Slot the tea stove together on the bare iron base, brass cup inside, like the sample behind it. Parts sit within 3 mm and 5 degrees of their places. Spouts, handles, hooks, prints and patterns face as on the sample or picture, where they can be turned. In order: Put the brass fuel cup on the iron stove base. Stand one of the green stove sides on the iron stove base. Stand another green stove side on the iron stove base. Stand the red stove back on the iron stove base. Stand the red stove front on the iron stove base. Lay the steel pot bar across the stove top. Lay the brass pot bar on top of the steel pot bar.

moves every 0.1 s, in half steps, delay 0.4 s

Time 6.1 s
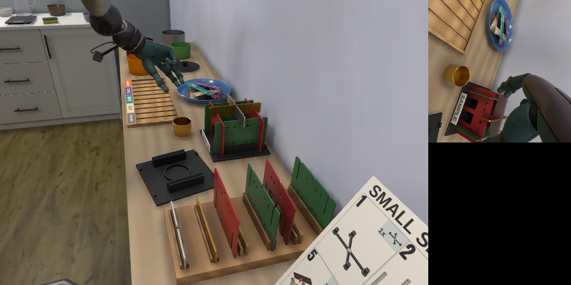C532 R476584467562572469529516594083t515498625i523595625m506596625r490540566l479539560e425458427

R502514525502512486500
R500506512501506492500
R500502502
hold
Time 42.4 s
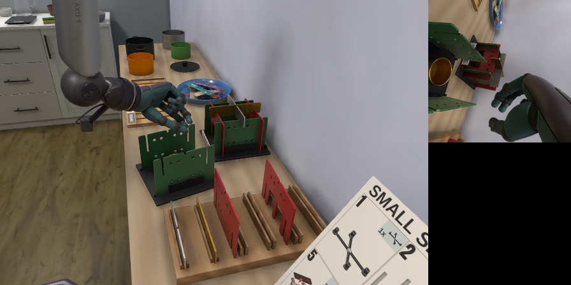C532 R490586410579561490515497599015t515532625i524562625m506562625r490540566l479539559e453465390

R536500445500550502500
R536502445500550500500
R536502443500550500500
R536504443500548500500
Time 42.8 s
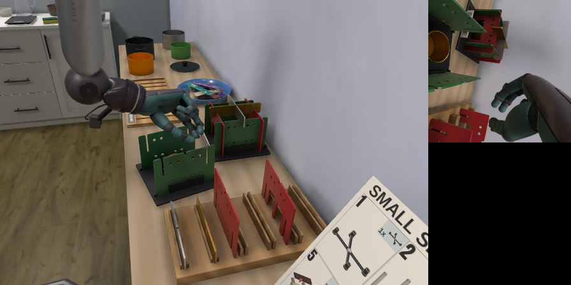C532 R496586400573561469541497591015t515532625i524562625m506562625r490540566l479539559e453465391

R536504441500548500500e504506503
R536506441500548502500e506508503
R536510441500550502500e508512503
R536512443502548502500
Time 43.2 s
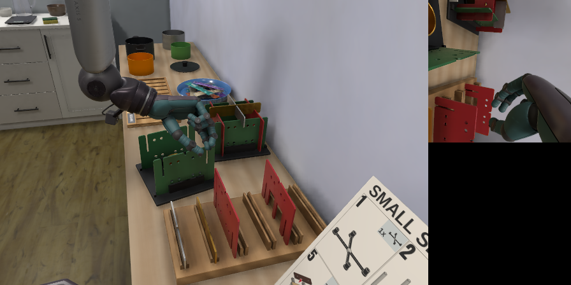C532 R502587390560562450566497575015t515532625i524562625m506562625r490540566l479539559e453465392

R533516449502544500500
R528518454502538500500
R520522465500528500500
R512522476500520500500
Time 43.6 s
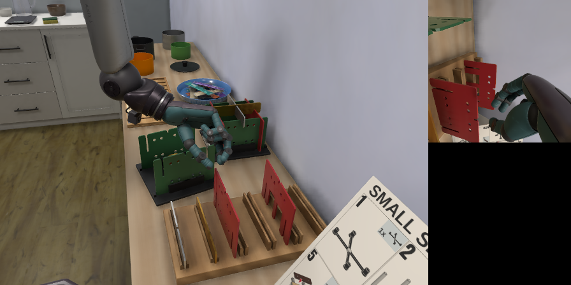C532 R507588379543562435584498554015t515532625i524562625m506562625r490540566l479539559e454466393

R506514487
hold
hold
hold
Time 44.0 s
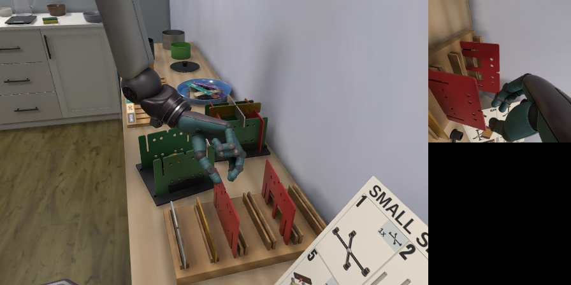C532 R512591372529563428593498535015t515532625i524562625m506562625r490540566l479539559e456470393

R500510498
R500522498
R500534498
R498538498t500505500i500495500m500496500
R498536500
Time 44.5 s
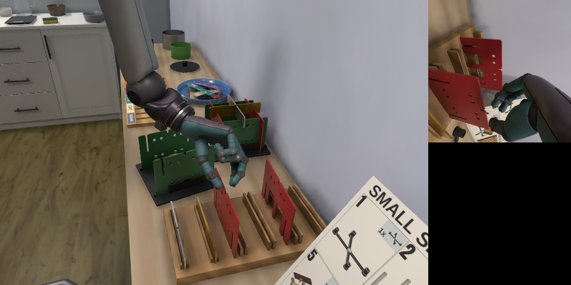C532 R512593371526563427595498532015t515532625i524562625m506562625r490540566l479539559e457472394

R498530500t500505500i500494500m500495500
R498518500t500505500i500494500m500495500
Rt500505500i500494500m500495500
Rt500505500i499495500m500495500
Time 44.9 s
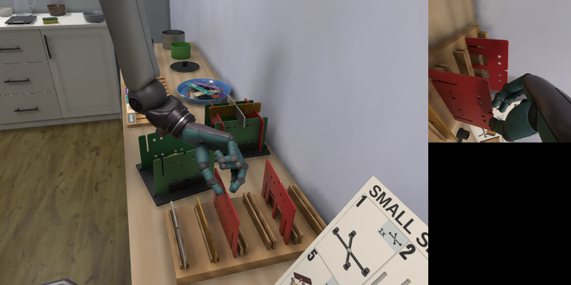C532 R513598371526563427595498532014t515533625i524561626m506561625r490540566l479539559e459476394

Rt500503499i499498499m500499500
Rt501509497i498495498m500498499r500500499
Rt502516494i498493497m499495497r500500497l500501498
Rt502519492i498490496m499493496l501500497
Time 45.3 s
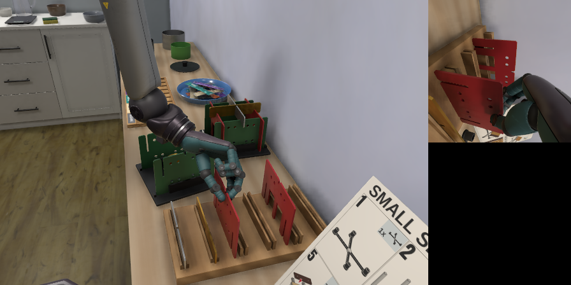C532 R513601371526563427595498532001t515538625i524554626m506555625r490540566l479539559e460480395

Rt502518493r500500497l501501497
R498492498i498489496m500492496r500500497l501501497
R498480498i497490496r500500497
R498456500r500500497l500500498
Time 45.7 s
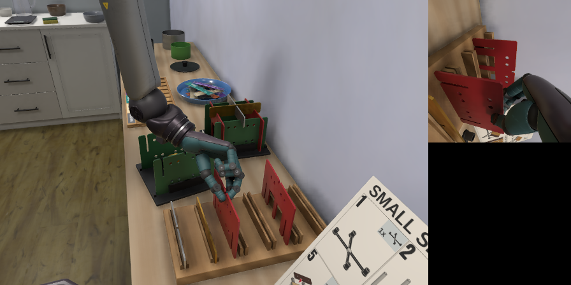C532 R512602371526563427595498532000t515540625i524554626m506554625r490540565l479539559e460480395

R500430502r500501497l500500498
R495410515e462422498
R488396534498496500500r500501498l500501498e449412503
R480398559500494500500
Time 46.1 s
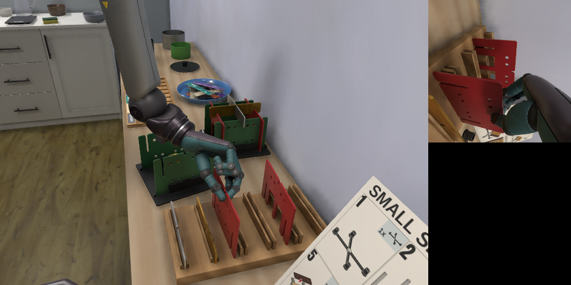C532 R512601371526563427595498532000t515540624i524553626m507554625r490540561l479540555e460479395

R474406583500490500500r500501498
R469420598500490500500
R465432610500488500500
R463444613500488500500
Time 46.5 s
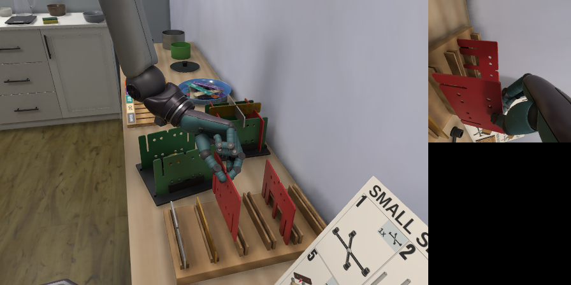C532 R512588373527563427594498533000t515540624i523553626m507554625r490541558l479540552e454468394

R462452617500488500500
R462460617500488500500e462480534
R462468617500488500500
R464478614500488500500
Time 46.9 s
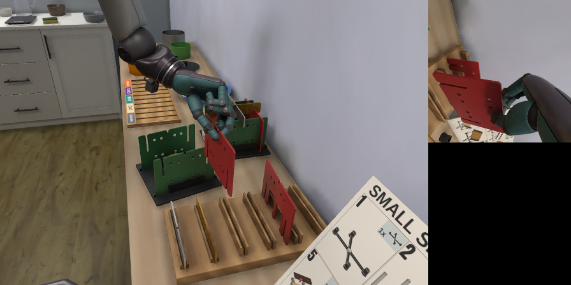C532 R507574388531563429592498538000t515540624i523553626m507554625r490542556l478541551e444456399

R465490610500488500500
R467508598500490500500
R472530580500490500500
R480542557
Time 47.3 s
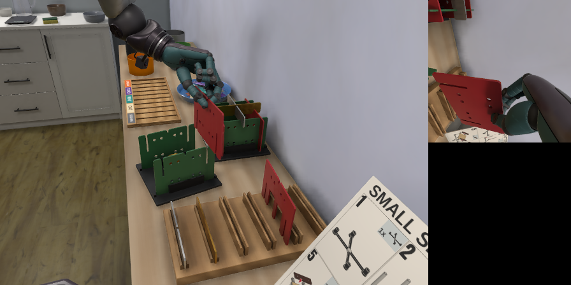C532 R501568408536563431589498545000t515540624i523553626m507554625r490542556l478541551e436451405

R489546531
R494534513
R498518502
hold
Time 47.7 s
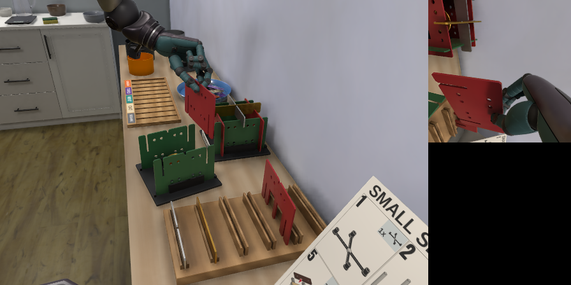C532 R496568426540563433586498551000t515540624i523553626m507554625r490542556l478541551e434453412

hold
hold
hold
hold
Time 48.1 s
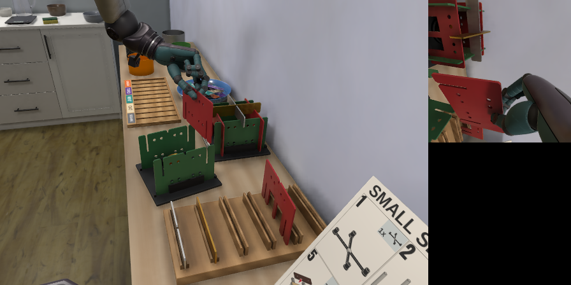C532 R495575430541563434585498552000t515540624i523553626m507554625r490542556l478541551e436459417

hold
R499496496
hold
hold
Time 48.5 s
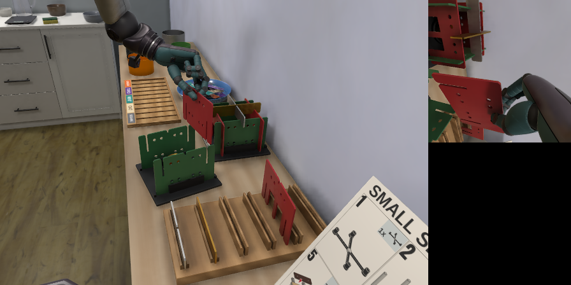C532 R495575430542563434585498552000t515540624i523553626m507554625r490542556l478541551e436459417

R499508496504500499500t501517494i499491497r499501499l500501499
R496520497507502497500
R496526497507502497500
R498526498
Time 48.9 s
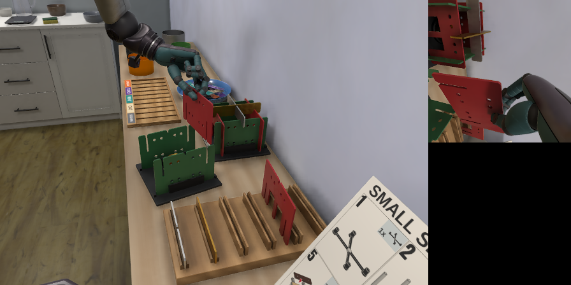C532 R495575430542563434585498552000t515540624i523553626m507554625r490542556l478541551e437459417

R498530498
R498536498
R498546498
R498552498
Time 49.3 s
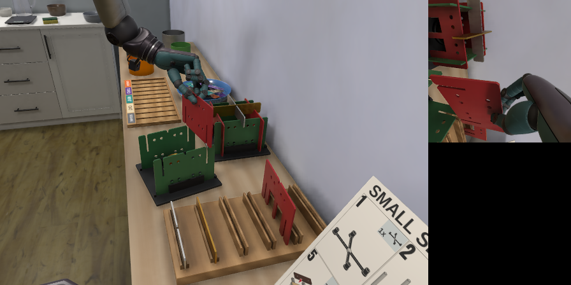C532 R495578430542564435586496551000t515540625i525553626m507554625r490543556l478542551e438461418

R498552498
R498544498
R498534498
R498526498
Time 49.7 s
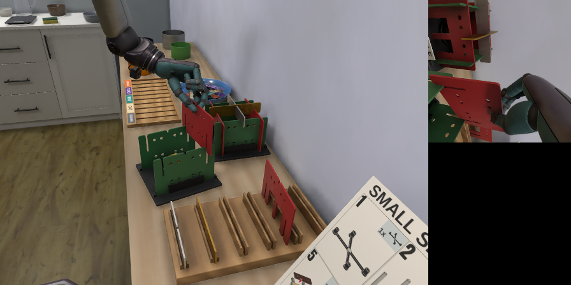C532 R495584430542564436586495551000t515540625i525553626m507554625r490543556l478542551e440466420

Rt501518493i497492497m498491495
hold
R498500498
hold
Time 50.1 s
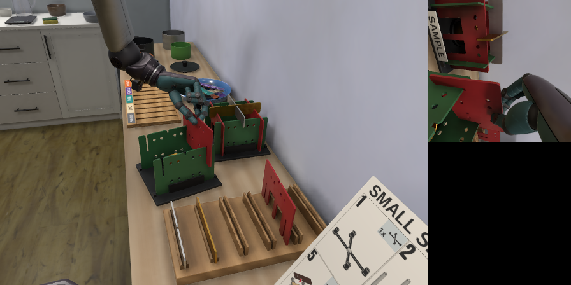C532 R495592430542564436586495551000t515540625i525553626m507554625r490543556l478542551e443473423

hold
hold
R498508498
R498520498
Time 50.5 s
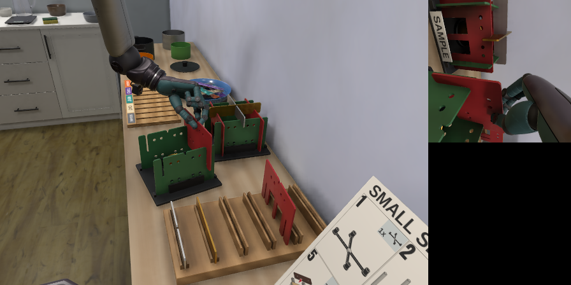C532 R495595430542564436586495551000t515540625i525553626m505554625r490543556l478542551e443475424

R498532500
R498538500
R498538500e513542508
R498534498
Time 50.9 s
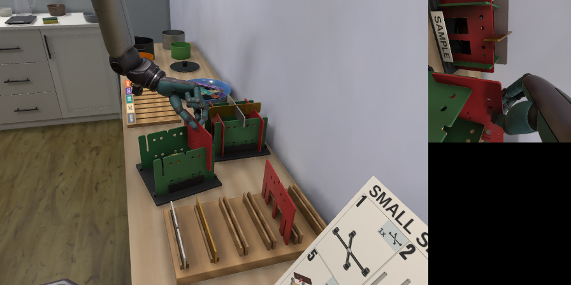C532 R495596430542564436586495551000t515540625i525553626m505554625r490543556l478542551e443476424

R498526498
R498518498
R498510498t501517493i497491496m500492496
R498506498t500513495i498493497m500494497
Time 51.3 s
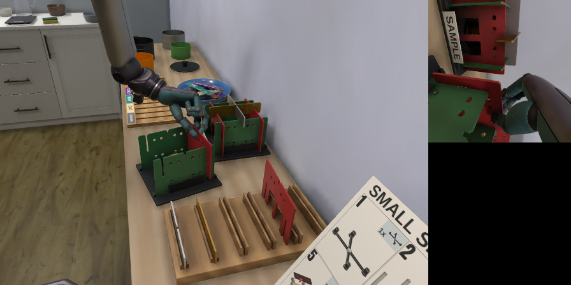C532 R495602430542564436586495551000t515540625i525553626m505554625r490543556l478542551e445481426

Rt500504499i500498499m500498499
Rt500499500i500501500m500501500
Rt500497500i500503500m500503500
Rt500495500i500505500m499505500
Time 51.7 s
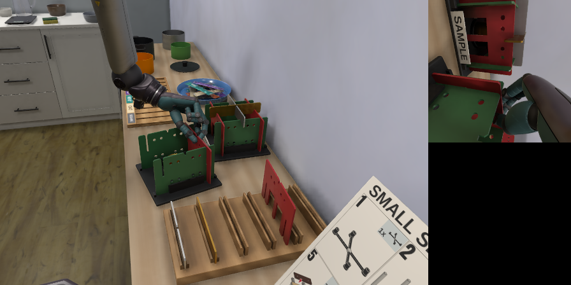C532 R495606430542564436586495551000t515540625i524553626m505554625r490543556l478542551e446485427

Rt501492500i500510500m500509500r500498504l500498504
Rt501494500i500507500m501505500r500499504l500499503
Rt500497500i499503500r500498507l501498505
hold
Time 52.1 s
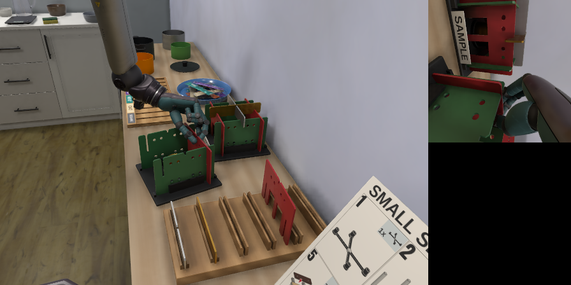C532 R495606430542564436586495551003t514538625i524555626m505556625r490543556l478542551e446486427

Rr500500504l500500502
Rr500500502l500500502
Rr500500502
Rr500500502
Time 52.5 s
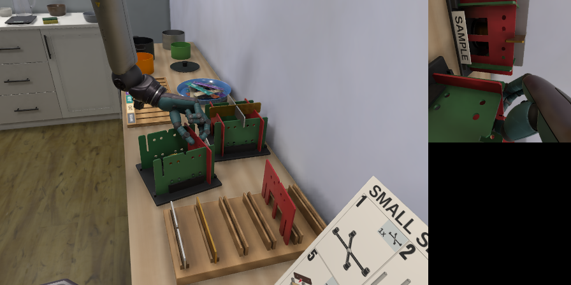C532 R495606430542564436586495551016t515531625i524563626m506562625r490541561l478540555e446486427

Rl501500502
Rr500500501
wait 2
R498484498
R499466496
R504442490
R513426482500502500500
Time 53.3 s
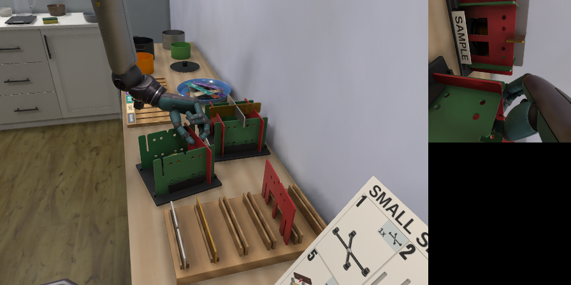C532 R495606430542564436586495551016t515531625i523562626m506562625r490541566l479539559e446486427

R538430458500508500500
R561442429498512500500
R580460408498514500500
R588470399498514502500
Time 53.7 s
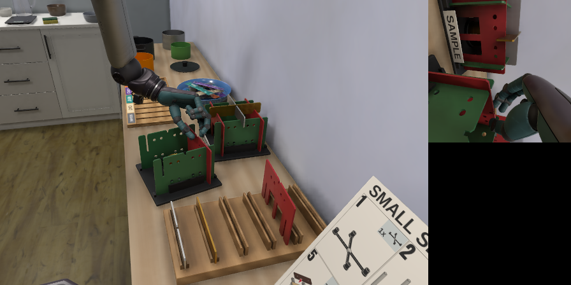C532 R495600429542564436586495551016t515531625i523562626m506562625r490540566l479539559e445482426

R591478396498516502500
R591484396498516500500e532500441
R591488396500516500500
R590490398500516500500
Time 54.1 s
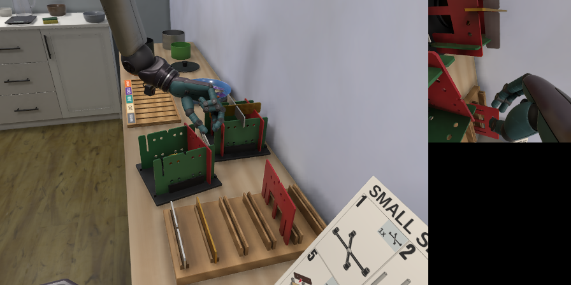C532 R505591418538564433589495546016t515531625i523562626m506562625r490540566l479539559e446473418

R588494401500514500500
R583500405498514500500
R576506411498512500500
R568512422498512502500
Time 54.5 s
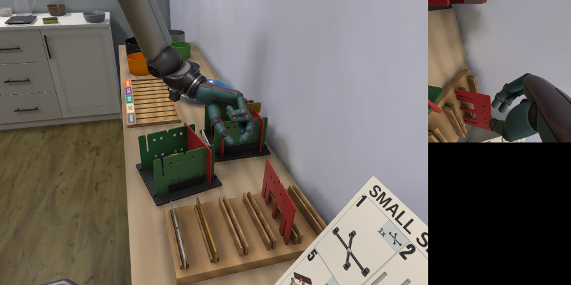C532 R521589401531563429593497537016t515531625i523562626m506562625r490540566l479539559e451472409

R549520441
R531522463500506500500
R514518480
hold
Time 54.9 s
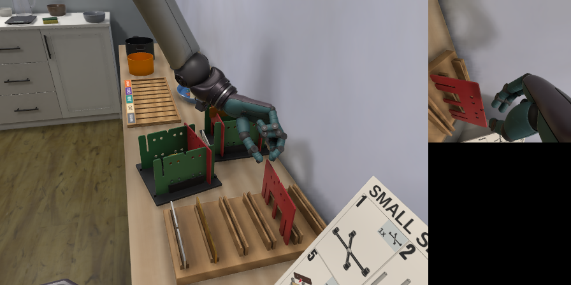C532 R535589386525563426596497530016t515531625i523562626m506562625r490540566l479539559e456476402

hold
hold
hold
hold
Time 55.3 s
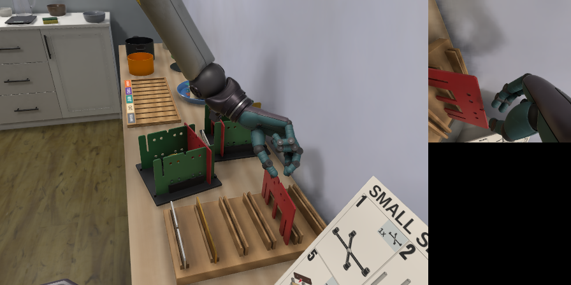C532 R540592380522563425597498526016t515531625i523562626m506562625r490540566l479539559e460481398

R498500500
R498500502
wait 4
R500508498
R500520498
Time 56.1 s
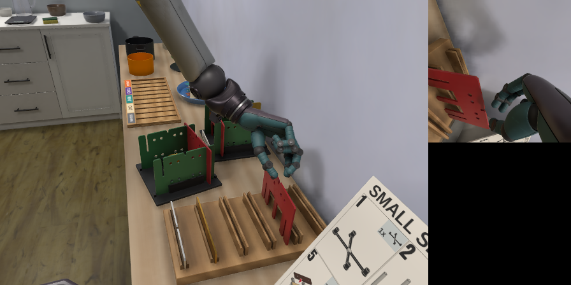C532 R540593380522563425597498526016t515531625i523562626m506562625r490540566l479539559e460482398

R500532498
R498540500t500507499i500493499m500495500
R498538500
R498530500t500506500i500494500m500495500
R498518498t500504500i500495500m500495500
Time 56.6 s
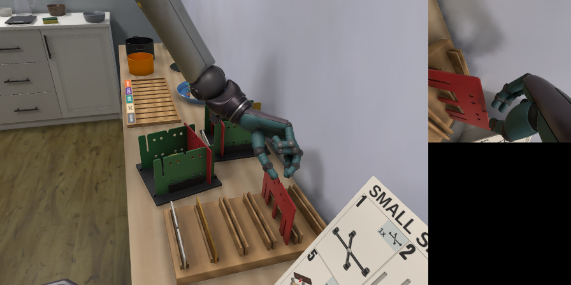C532 R540594380522563425597498526016t515531625i523562626m506562625r490540566l479539559e460483399

Rt500503500i500495500m500495500
Rt500501500i500498500m500495500
Rt501505498i499498499m500499499
Rt502512496i499495498m500497498r500500498l500500498
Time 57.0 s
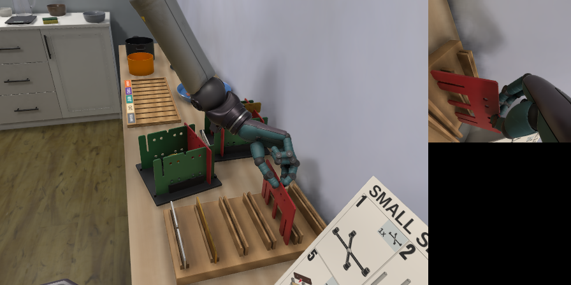C532 R540600380522563425597498526004t515538624i524556625m506557625r490540566l479539559e462488399

Rt503518493i498492497m499495496r500500497
Ri498492496m499493496l501500497
Ri498491496r500500497
R498492500r500500497l501501498
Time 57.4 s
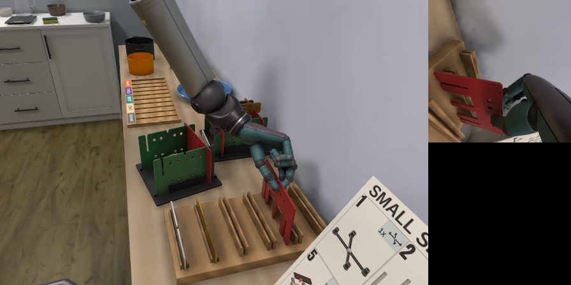C532 R540601380522562425597498526000t514538625i524553626m506553626r490540566l479539559e462489399

R498476500l500500498
R498452500r500500497l500500498
R496424501
R478404508500498500500t502516494r500501497l500501498
